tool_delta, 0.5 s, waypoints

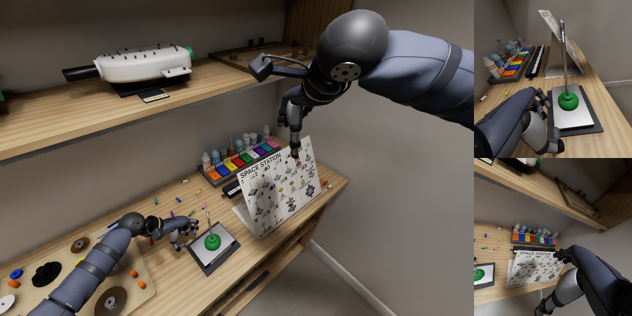R 114 247 362, 0 100 0, -3 0 100, 96, tips 15 -12 123, 21 106 124, 4 106 125, -13 107 122, -28 104 102. L -170 695 346, 37 90 -23, -55 1 -83, 25, tips 16 -19 107, 16 -75 108, 6 -43 74, -10 -40 66, -21 -39 59. Base. Head -2 41. Camera 775, 0 65 76, 100 0 0

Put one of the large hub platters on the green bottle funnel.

R500500500 L360637450513503472501i500499500m500500500r500500500l501500500 B500500500
